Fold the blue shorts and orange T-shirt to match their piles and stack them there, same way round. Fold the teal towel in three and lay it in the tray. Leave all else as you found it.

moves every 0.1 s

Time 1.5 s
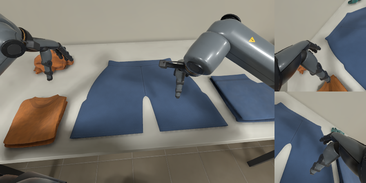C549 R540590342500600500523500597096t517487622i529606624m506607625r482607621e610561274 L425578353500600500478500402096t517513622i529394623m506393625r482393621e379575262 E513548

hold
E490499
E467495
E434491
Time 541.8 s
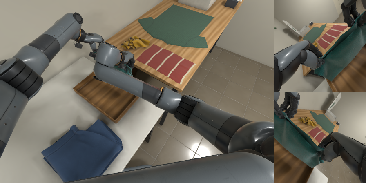C557 R485626375506600507546491588000t514543621i524558624m506560625r487553621e544600299 L448626405505600507422509438000t521458622i525440625m506443625r487449621e425563302 E491556

hold
hold
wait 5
R501503500e501504501 L500503500e502502501
R501511500e501511501 L500511500e502510501
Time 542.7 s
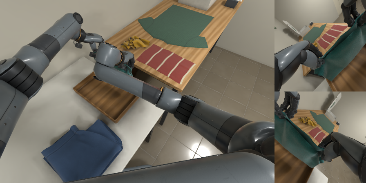C557 R485626375506600507546491588000t514543621i524558624m506560625r487553621e544600299 L448626405506600507422509438000t521458622i525440625m506443625r487449621e425563302 E491556

R500519500e500518500 L500519500e502518501
R500523500e500521499 L500523500e504520501
R500522500e500520499 L500522500e504519501
R500517500e500518501 L500517500e501518500
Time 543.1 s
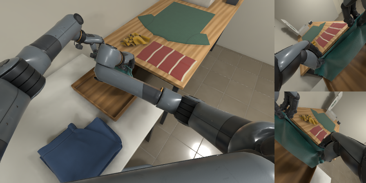C557 R485628375506600507546492588000t514543621i524558624m506560625r487553621e544601299 L448628405506600507422508438000t521458622i525440625m506443625r487449621e426564302 E491556

R500509499e500514502 L500509500e496514499
hold
hold
L500499499
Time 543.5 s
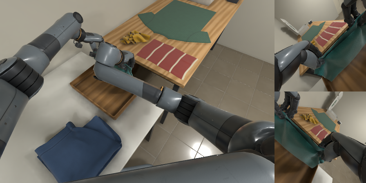C557 R485626375506600507546491588000t514543621i524558624m506560625r487553621e544599300 L448626405506600507422509438000t521458622i525440625m506443625r487449621e425563302 E491556

hold
hold
hold
R499505500 L498505499
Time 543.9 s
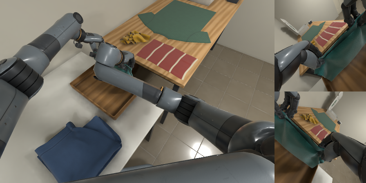C557 R485626375506600507546491588000t514543621i524558624m506560625r487553621e544599299 L448626405505600507422509438000t521458622i525440625m506443625r487449621e425563302 E491556

R499509499501499499500 L497509498501500499500
R499510498502499498500 L498510498502499498500
R498510498 L497510498
R497510498502499499500 L496509497502500499500
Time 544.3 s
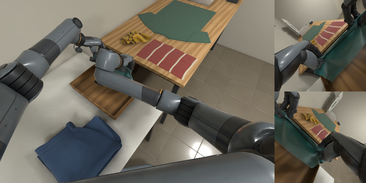C557 R484631374507599508545489588000t514543621i524558624m506560625r487553621e544600298 L447631404507599509423511438000t521458622i525440625m506443625r487449621e424566301 E491556

R497509497503499498500 L496509495502500498500
R496508494503500498500 L495508493503500498500
R494507492503500498500 L494507491503500497500
R493508490503500497500 L492507490503500497500
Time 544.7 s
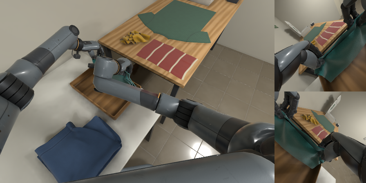C557 R482635372511598514544483588000t514543621i524558624m506560625r487553621e543602297 L445635401511599513423517438000t521458622i525440625m506443625r487449621e416570297 E491556

R492508489503500497500 L492507490504500497500i498524490
R492508489503500498500 L492508490504500497500
R493508490503500498500 L492508490503500498500
R493509490503500498500 L493508490503500498500
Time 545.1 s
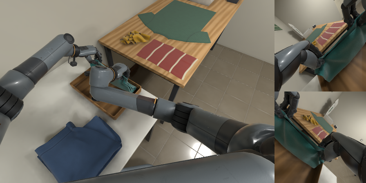C557 R479638367515597518543477587000t514543621i524558624m506560625r487553621e541603295 L441638397515597518424523439000t521458622i525440626m506443625r487449621e409575291 E491556

R493508490503500498500 L493508490503500498500m500511495
R493508490502500498500 L492509490502500498500
R493509490502500498500 L492508491502500498500
R492509490502500498500 L492509491502500498500
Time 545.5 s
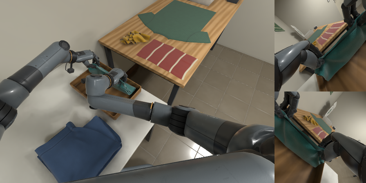C557 R475642363517596522542473586000t514543621i524558624m506560625r487553621e539604293 L438642393518596521425527440000t521458622i525440626m506443625r487449621e404578285 E491556

R493509490502500498500 L493509490503500498500
R493509490502500498500 L493509490503500498500m500511494e491505490
R493509490503500498500 L493509490502500498500r500501500
R493509491503500498500 L492509491502500498500
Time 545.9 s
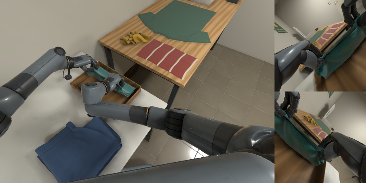C557 R472646359521594525541468585000t514543621i524558624m506560625r487553621e535605291 L435646389521595525426532441000t521458622i525440626m506443625r487450621e401581281 E491556

R494509491502500498500 L492509491502500499500
R493509491501500499500e494498499 L493508492502500499500
R494509492501500499500e495497502 L494509491502500499500
R494509492502500499500e495498501 L494509492t501471485
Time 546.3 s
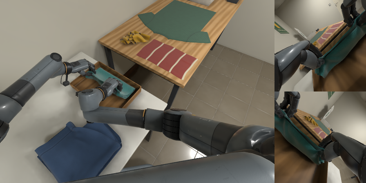C557 R469650356523593528541465584000t514543621i524558624m506560625r487553621e533604290 L432651385522594528426535442000t521458622i525440626m506443625r487450621e399584277 E491556

R494509491e495498500 L494509492501500499500
R494509492501500499500t507526487e494498500 L494509493501501498500
R495509493501500499500e493498500 L494509492501501499500
R495508492501500499500e494498499 L495508493502500499500
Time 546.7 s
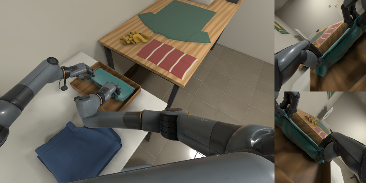C557 R467654353524593529540463584000t514543621i525558624m506561625r487553621e530603290 L430654382524593529427537443000t521458622i525440626m506443625r487450621e398586274 E491556

R494508492e493498499 L494508493
R495508493501500499500i498481492e493498499 L495508493501500499500
R495507494e494497500 L495508494501500499500
R495508494501500499500e494497499 L496508494501500499500
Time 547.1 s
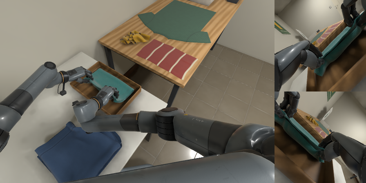C557 R464658350525592531540461583000t514543621i525558625m506561625r487553621e527602290 L427658379525592531427539443000t521458622i525440626m506443625r487450621e398589272 E491556

R496507494e494498499 L496506495
R498504497m500488495 L497504497501500500500
Rt507527486
Ri498480491 L500500500
Rr500499500
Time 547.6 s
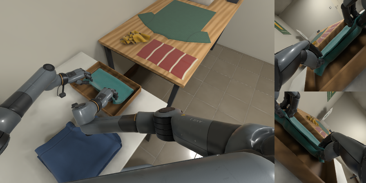C557 R463659348526591531540460583000t514543621i525558625m506561625r487553621e525602289 L426659378526591532428540444000t521458622i525439626m506443625r487450621e398590270 E491556

hold
R500500498501500500500 L499500499
R498500496502500499500 L498500497501500499500
R497500495503500498500e494496500 L497500496502500498500
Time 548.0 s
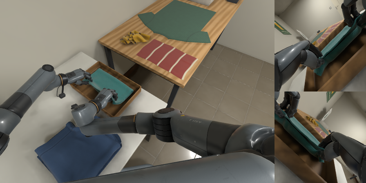C557 R463660347527591533539459582000t514543621i525558625m506561625r487553621e524602289 L426660377527591532428541444000t521458622i525439626m506443625r487450621e398590270 E491556

R497500495503500498500e493495501 L496500495503500498500
R498501496502500498500t506525487i498481492e494496501 L496501496503500498500t500473486i498524490
Rt505515494i499487495m500491496r500502500e497497502 L499500499t499483493i499517494m500507497r500497500
R500499500t503499500i500497498m500497498r499506500 Lt496500499i500506497m500501498r499492500
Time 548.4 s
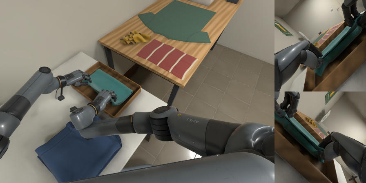C557 R462660347528589536538455581000t514543621i525558625m506561625r487554621e522600289 L425660377529589535429544445001t521458622i525439626m506442626r487448621e398592268 E491556

R501499501t503491502i500501500m500499499r499507500e500497505 L501499501t496508501i500501499m500498499
R501499501t503489502i500503500m500501499r499507500e500496506 L501498501t496508501i500501499m500498499r499493500
Rt502490502i500503500m500502500e500496506 L501498501t497509501i500498499m500496500r499494500
R501499501t501492501i500504500m500504500r500504500 L501499500t498508501i500497500m500496500r500495500
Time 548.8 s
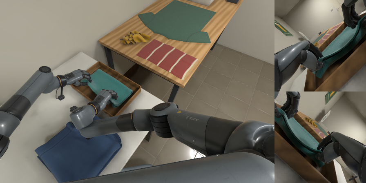C557 R462660347528589536538456581014t517531624i525562624m506562624r486562621e522598291 L425659377529589535429544445013t517468624i525439624m506439625r486439621e398591268 E491556

R501499502t500497500i500503500r500503500e500497505 L502499500t499505500i500496500m500496500r500496500
R501498502t499498500i500504500m500504500r500504500e500495506 L502499501t500502500i500496500m500497500r500496500
Rt499498500m500503500r500503500e500495505 Lt501502500i500496500m500497500r500496500
R501499501t499497500i500504500m500504500r500504500 L501499501t501502500i500496500m500497500r500496500
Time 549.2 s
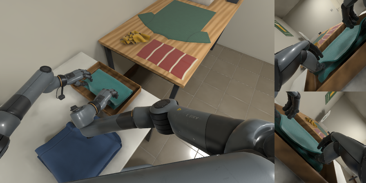C557 R463659347528589535538456581022t517527624i525566624m506566624r486566621e523597294 L426659377529589535429544445021t517472624i525434625m506435624r486434621e398591268 E491556

Rt500497500m500503500r500503500e500497505 Lt500503500i500496500m500496500r500496500
R500499501t500497500i500503500m500503500r500503500 L502499500t500503500
R501499501t500497500i500503500m500503500r500503500e499495505 L501499501t500504500i500497500m500496500r500497500
R500498500e499494505 L500498500
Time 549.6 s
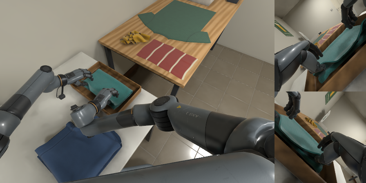C557 R463659348528589535538456581029t517524624i526569624m506569624r485569621e523595295 L426659378529589535429544445028t517476624i526431624m506431625r485430621e398591269 E491556

R498497497t500498500e497496504 L498497497i500498500
R496497494r500501500e496496502 L496497493
R494496493e495496501 L495496492
R494496492e495495501 L495496492
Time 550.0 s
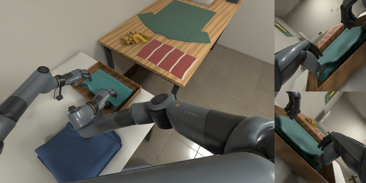C557 R461657346528589536538456581031t517523624i526571625m506571624r485571621e522593297 L424657375529589535429544445032t517477624i526429625m506429625r485429621e396591266 E491556

R495495492e495495502 L495495493
R495492493e496495503 L496493493
R495490493e496495503 L495491493
R495488493e496492506 L495488493
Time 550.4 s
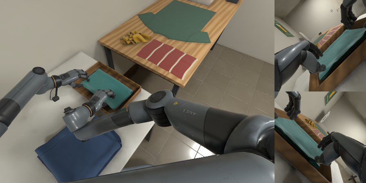C557 R459654342528589535538456581031t517523624i526571625m506571624r485571621e520591298 L422654372529589535429544445032t517477624i526429625m506429625r485429621e392590262 E491556

R495486494e496490507 L495485494
R496484495e498492506 L496484495
R497481496e500492507 L498481496
R499479497e501490510 L499479497
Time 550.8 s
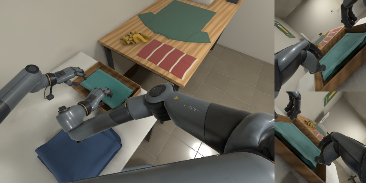C557 R457646340528589535538456581031t517523624i526571625m506571624r485571621e519587301 L420646370528589536429545445032t517477624i526429625m506429625r485429621e387586258 E491556

R499478499e499483513 L499477498
R500481500e496475515 L500481499
R500490500e496482510 L500490500
hold
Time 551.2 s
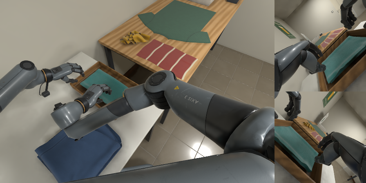C557 R457640340528589536538456581032t517523624i526571625m506571624r485571621e519579306 L420640370529589535429544445032t517477624i526429625m506429625r485429621e384582256 E491556

hold
hold
R509495499499498500500e511493510 L502495495498497500500
R518489499498495501500e522485520 L504490489497494501500
